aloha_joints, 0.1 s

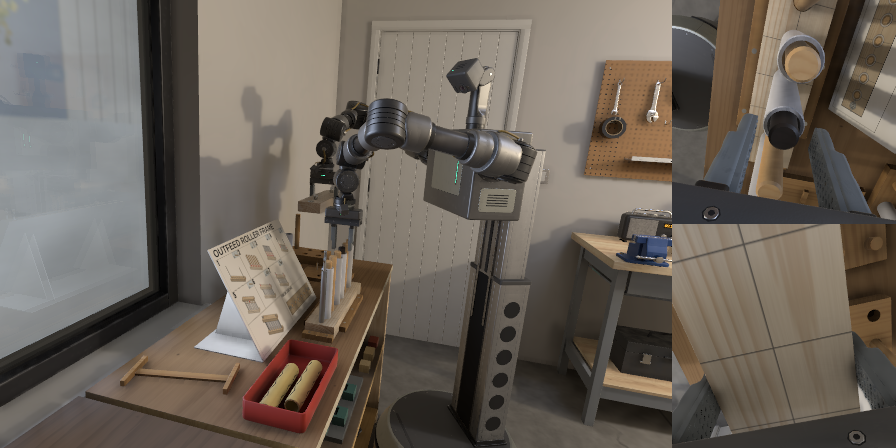R joints 119 38 -122 111 -69 16 -86, 501 -298 290, 0 0 -100, 91 -42 0, 85. L joints 103 8 -113 101 -67 9 67, 489 68 210, -1 0 -100, 91 -42 -1, 41. Torso joints 823. Camera 735 1253 545, -18 -96 -21, -98 17 6
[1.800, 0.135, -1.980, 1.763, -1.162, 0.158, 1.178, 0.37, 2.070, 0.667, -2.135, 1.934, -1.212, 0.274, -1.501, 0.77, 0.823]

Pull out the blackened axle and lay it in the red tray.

[1.788, 0.136, -1.985, 1.761, -1.154, 0.142, 1.176, 0.37, 2.073, 0.667, -2.133, 1.936, -1.214, 0.277, -1.499, 0.68, 0.823]
